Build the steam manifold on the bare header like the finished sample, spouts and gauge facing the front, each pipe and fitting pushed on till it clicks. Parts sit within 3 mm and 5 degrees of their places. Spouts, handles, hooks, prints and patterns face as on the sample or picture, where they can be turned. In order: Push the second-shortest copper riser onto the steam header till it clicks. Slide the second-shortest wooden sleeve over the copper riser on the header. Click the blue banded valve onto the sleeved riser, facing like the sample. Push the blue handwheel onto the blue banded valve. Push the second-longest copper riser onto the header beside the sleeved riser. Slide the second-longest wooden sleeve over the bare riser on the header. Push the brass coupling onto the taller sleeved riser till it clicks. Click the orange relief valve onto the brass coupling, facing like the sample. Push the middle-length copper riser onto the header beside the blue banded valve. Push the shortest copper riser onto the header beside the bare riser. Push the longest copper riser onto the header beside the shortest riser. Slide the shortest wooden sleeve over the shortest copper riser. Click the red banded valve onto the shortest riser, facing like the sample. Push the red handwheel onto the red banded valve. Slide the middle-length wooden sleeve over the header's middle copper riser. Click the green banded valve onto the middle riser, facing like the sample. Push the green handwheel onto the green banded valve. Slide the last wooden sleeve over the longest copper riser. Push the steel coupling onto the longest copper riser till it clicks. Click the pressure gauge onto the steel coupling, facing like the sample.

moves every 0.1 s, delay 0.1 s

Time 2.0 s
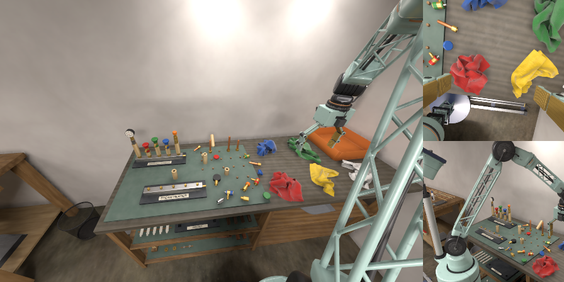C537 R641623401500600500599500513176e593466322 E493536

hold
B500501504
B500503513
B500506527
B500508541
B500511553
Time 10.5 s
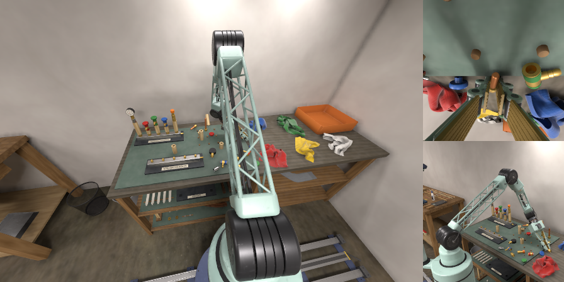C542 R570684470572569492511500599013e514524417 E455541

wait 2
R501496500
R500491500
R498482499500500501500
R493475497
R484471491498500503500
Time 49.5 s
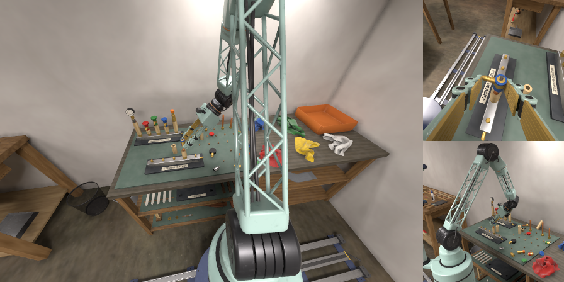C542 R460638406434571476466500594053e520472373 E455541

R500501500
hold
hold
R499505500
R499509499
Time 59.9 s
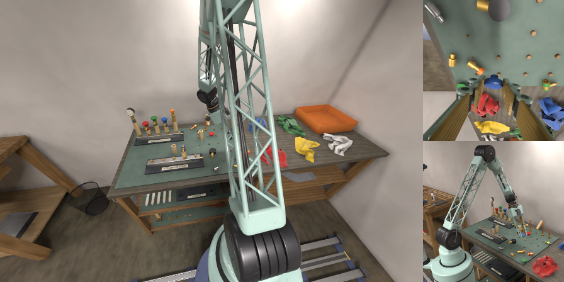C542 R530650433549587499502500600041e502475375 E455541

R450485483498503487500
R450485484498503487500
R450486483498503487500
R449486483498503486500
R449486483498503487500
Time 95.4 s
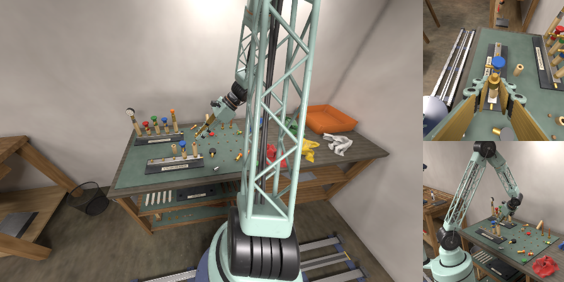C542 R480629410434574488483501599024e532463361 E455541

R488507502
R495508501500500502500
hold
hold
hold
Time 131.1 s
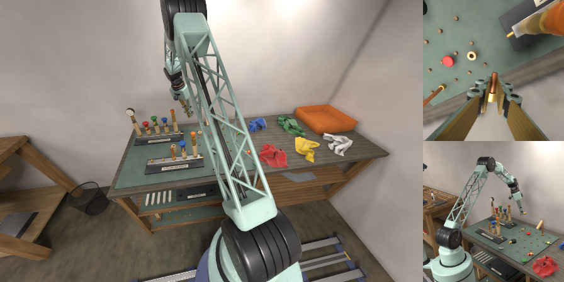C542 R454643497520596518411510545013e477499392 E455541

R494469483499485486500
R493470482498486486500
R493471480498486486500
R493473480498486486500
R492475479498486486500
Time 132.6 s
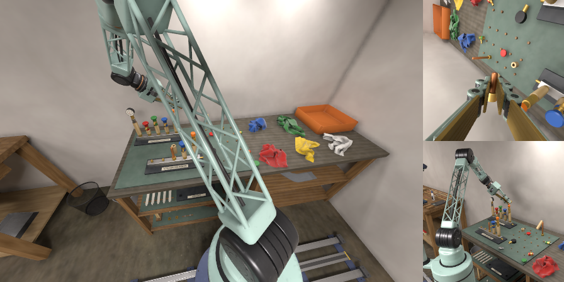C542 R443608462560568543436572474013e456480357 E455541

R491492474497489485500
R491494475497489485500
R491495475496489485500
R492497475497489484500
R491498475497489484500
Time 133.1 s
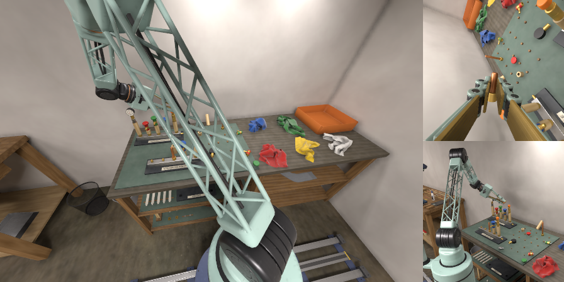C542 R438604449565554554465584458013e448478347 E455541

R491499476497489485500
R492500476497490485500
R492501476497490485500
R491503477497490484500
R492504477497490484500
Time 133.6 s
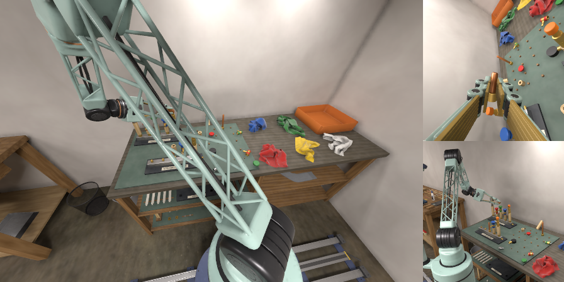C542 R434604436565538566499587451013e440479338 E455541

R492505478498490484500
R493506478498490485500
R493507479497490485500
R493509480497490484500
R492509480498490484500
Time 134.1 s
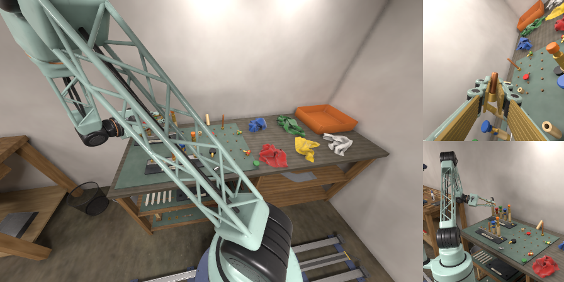C542 R429607424559523577534580450013e430483331 E455541

R493510481498490484500
R494512481498490484500
R494513482498490484500
R493513482498491484500
R494514483498491484500
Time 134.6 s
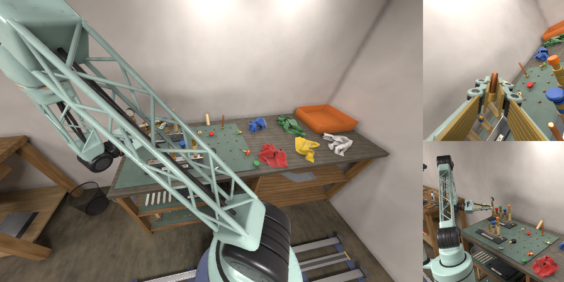C542 R426613414547510588565564458013e419491326 E455541

R494516484498491484500
R494517485498490484500
R494518485498490484500
R495519485498491484500
R495522486497491485500
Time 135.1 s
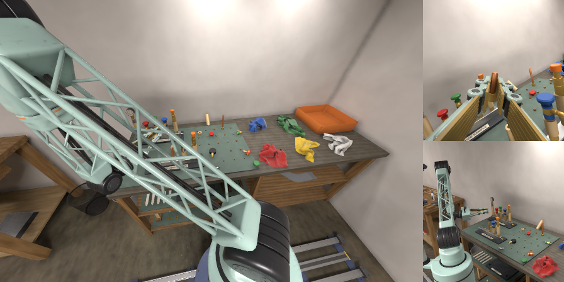C542 R423622406531501595587540471013e407502322 E455541

R495525486497491485500
R496528487498491485500
R495531489498492485500
R496532490498494487500
R498531493497496490500
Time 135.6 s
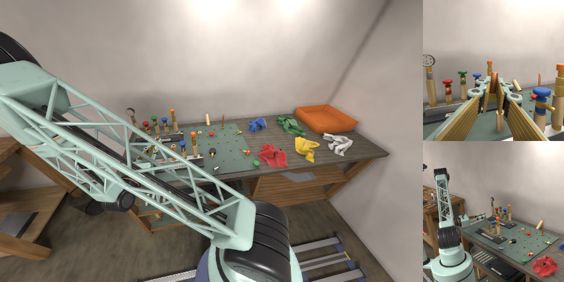C542 R420636399515498599598513485013e394518321 E455541

R498529495497496492500
R499525497498498494500
R499521498498499496500
R500516499
R500510500499499499500
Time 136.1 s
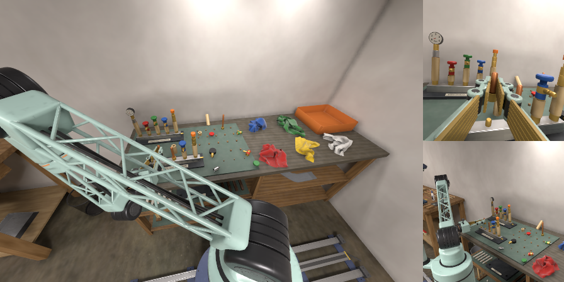C542 R419650397511499599599501489013e385534321 E455541

R500505500499499499500
hold
hold
hold
R500504500
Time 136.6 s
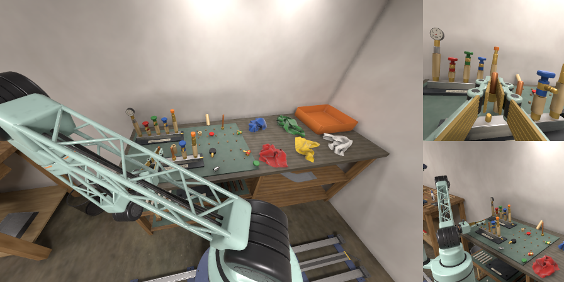C542 R419652397510500600600500490013e384537322 E455541

R500510500
R500515500
R500517500
R500516500
R500514500
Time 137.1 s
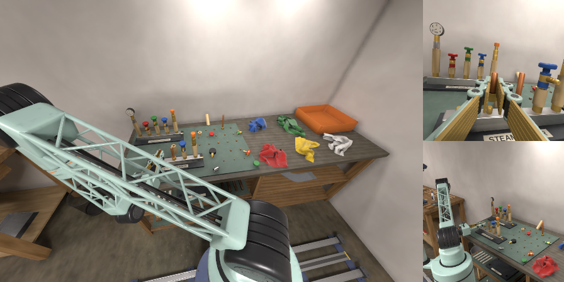C542 R419658397510500600600500490013e382543322 E455541

R500511500
R500509500
R500507500
R500507500
R500508500
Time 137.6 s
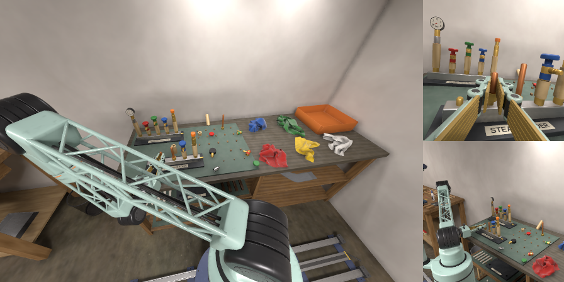C542 R419663397510500600600500490013e380549323 E455541

R500509500499500500500
R500510500498500500500
R500510500496500500500
R500513500494500500500
R500515500
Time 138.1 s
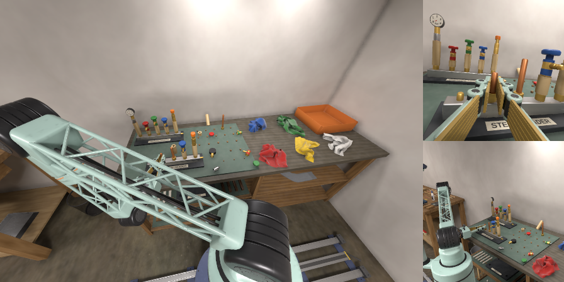C542 R419666397510500600600500490013e378553324 E455541

hold
hold
R500506500497500500500
R500501500500500500500
R500499500
hold
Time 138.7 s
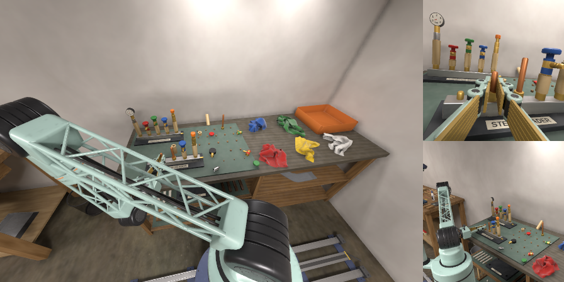C542 R419666397510501599600500490013e379552324 E455541

R500498500501500500500
hold
hold
R500498500501500500510
hold
hold
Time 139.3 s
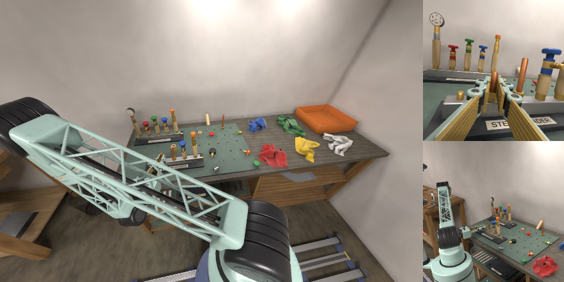C542 R419666397510500599599500490018e379552323 E455541

R500501500
R500501499
R500498496
R499495491
R498490484500499499500
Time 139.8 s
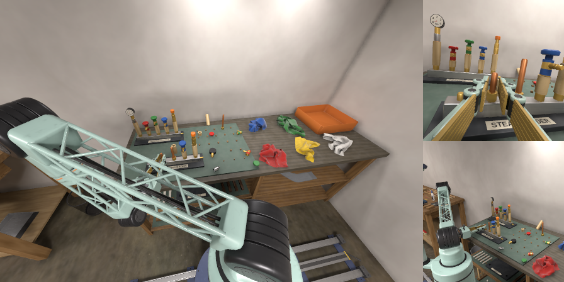C542 R419665396510500600600500490023e379552323 E455541

R499484479500498499500
R502475478
R505468481500500501500
R510462490501503505500
R515460500502507509500
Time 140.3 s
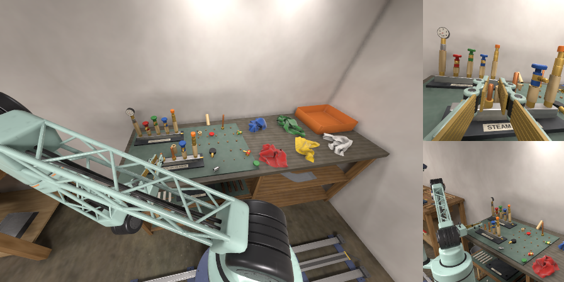C542 R420653386507501600600500493023e379542311 E455541

R518464509503511512500
R518469513504513513500
R516475514504513514500
R515479514504513514500
R515482514504512515500
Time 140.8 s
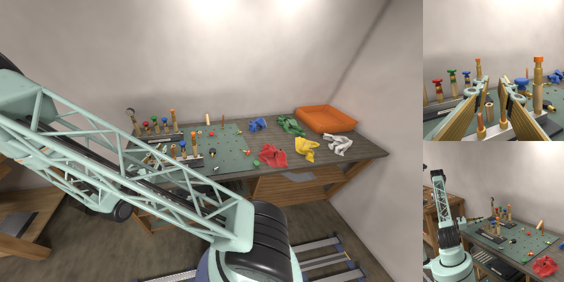C542 R429636391526500597594523475023e390521313 E455541

R514484514504512514500
R514485514504512514500
R513486515504512514500
R513486515504512515500
R513488515504512514500
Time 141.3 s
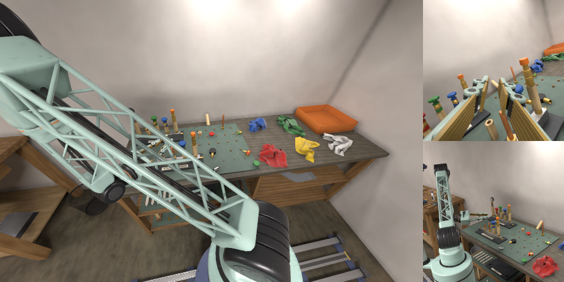C542 R436628399547504588576549457023e401508321 E455541

R513489514504512514500
R513489515504512514500
R514488515504512514500
R514490516504512514500
R513491516505511514500
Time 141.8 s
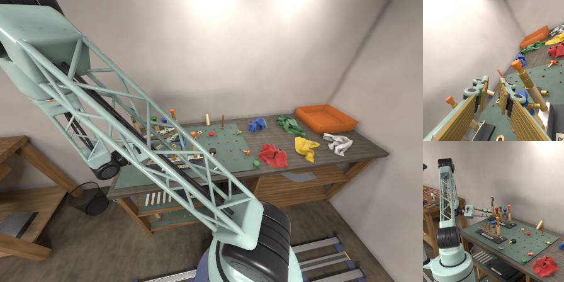C542 R443622406564513576550569447023e413497329 E455541

R513491515505511514500
R514491515504512513500
R514491516504512513500
R514492517505512513500
R514492516505512514500
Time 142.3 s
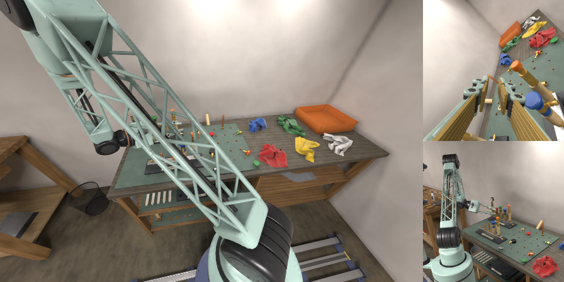C542 R451617415575525561518582445023e426489337 E455541

R513493516505512514500
R514493516506512513500
R514494517506513512500
R514494518505513513500
R514493518505512513500
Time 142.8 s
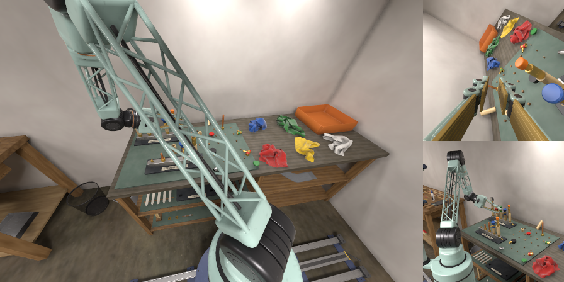C542 R458614424580538546485587453023e439483344 E455541

R513494516505511512500
R508497510504507507500
hold
hold
hold
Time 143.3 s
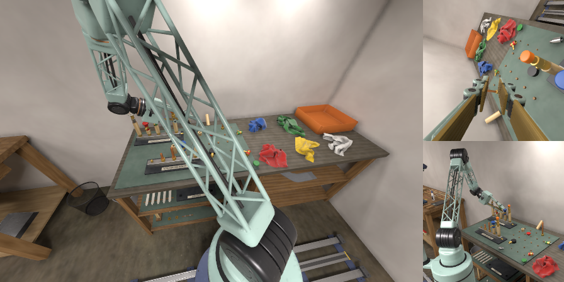C542 R462612429580547537466586462023e448479348 E455541

R506498508502505505500
R512496515505511510500
R517495520506514513503
R515496519506514512500
R515496519506513512500
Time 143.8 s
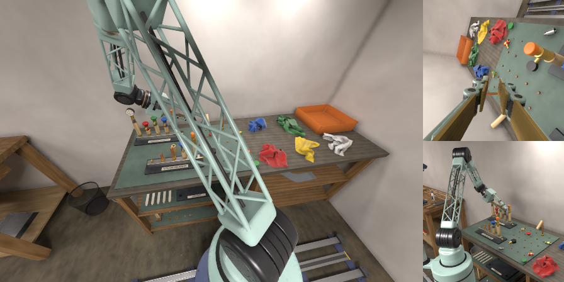C542 R467610435578556528450583474026e454477351 E455541

R516497519506513512500
R516496519506514512500
R515497520506514512500
R516498520506514511500
R517498519507513511503
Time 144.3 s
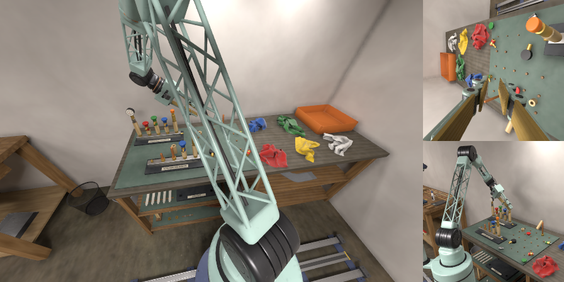C542 R475609445570570515430571498026e467475358 E455541

R516499521507513511500
R517499520507514511500
R516499521507514511500
R517500521506514510500
R517500521506514510500
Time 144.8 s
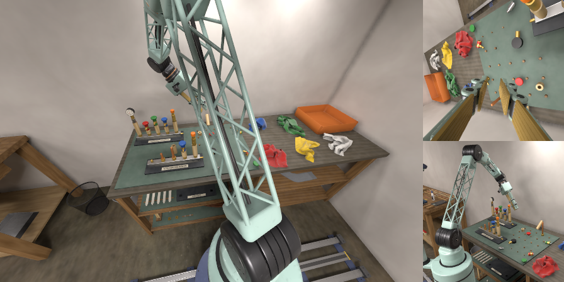C542 R484608456558581506421555525029e479473363 E455541

R517502522507514510500
R518501522507515510500
R518502522507515510500
R518504523506515510500
R518504523506515510500
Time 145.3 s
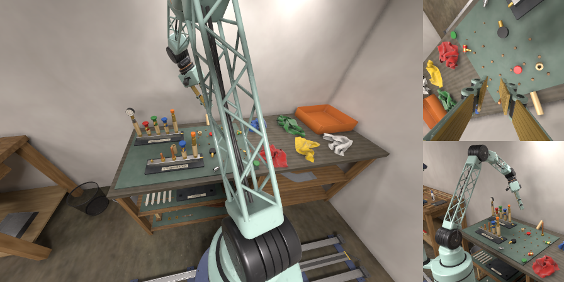C542 R493609467544590501423537553029e490474370 E455541

R518505523506515510500
R519506523506515510500
R519506523506515510500
R519507524506515509500
R519509523506516509500
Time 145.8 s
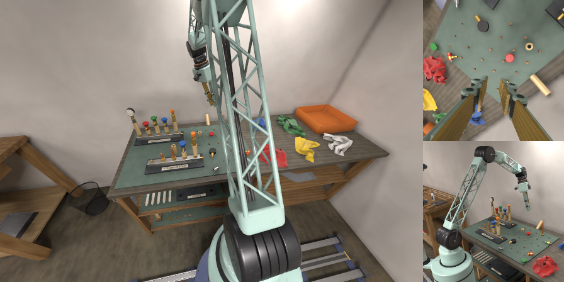C542 R503612480527596499437518576029e502477377 E455541

R519511523506516509500
R519513523505516510500
R519514524505516510500
R521518525505515509500
R521523525504514508500
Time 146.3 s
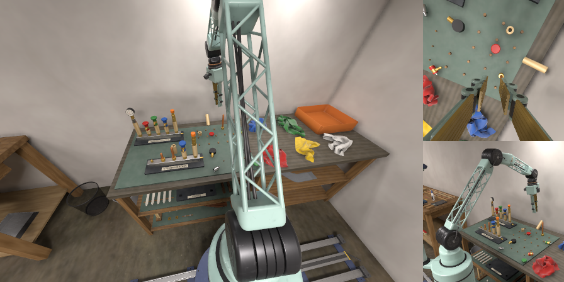C542 R513618492511599501461503592029e513482385 E455541

R519526524503513507500
R518529522502511506500
R514530517501508504500
R510531512500506502500
R505527507500504501500
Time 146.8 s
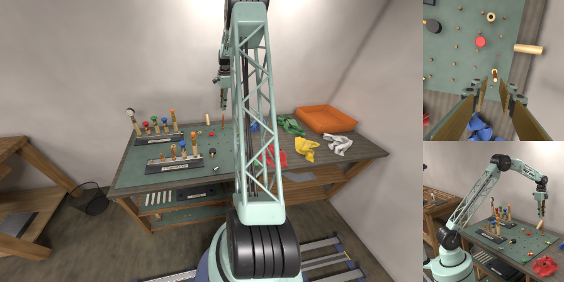C542 R522633503501600501480499598029e523493396 E455541

R503522504
R502515501500500500500
R501510500500500500500
R500505500
hold
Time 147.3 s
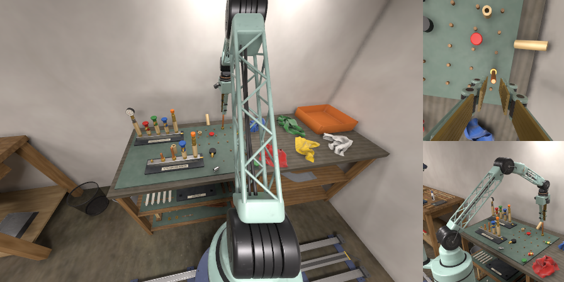C542 R523642505500600500483500599029e524499402 E455541

hold
hold
R500503500
R500509500
R500517500
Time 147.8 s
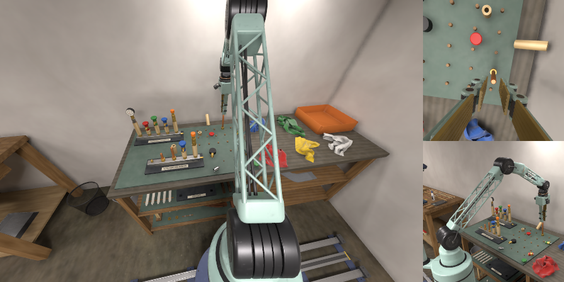C542 R523643505500600500483500599029e524499402 E455541

R500523500
R500532500
R500538500
R500540500
R500538500
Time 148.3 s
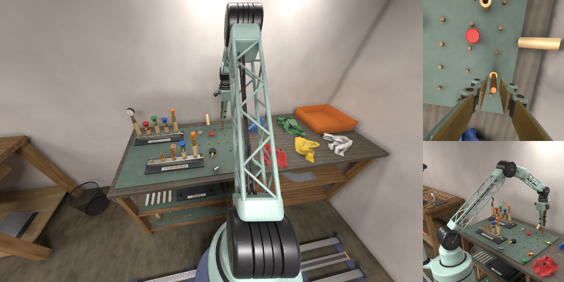C542 R523658505500600500483500599029e524506407 E455541

R500533500
R500528500
R500522500
R500517500
R500512500
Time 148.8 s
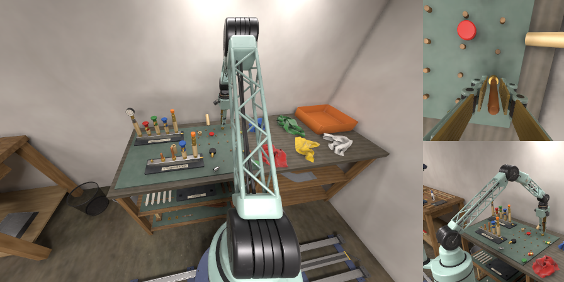C542 R523674505500600500483500599029e524514412 E455541

R500507500
R500504500
hold
hold
R500500499500500500471
hold
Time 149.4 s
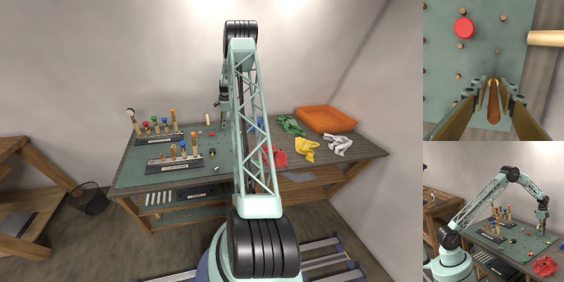C542 R523677505500600500483500599029e524516414 E455541

R500500500
hold
hold
hold
hold
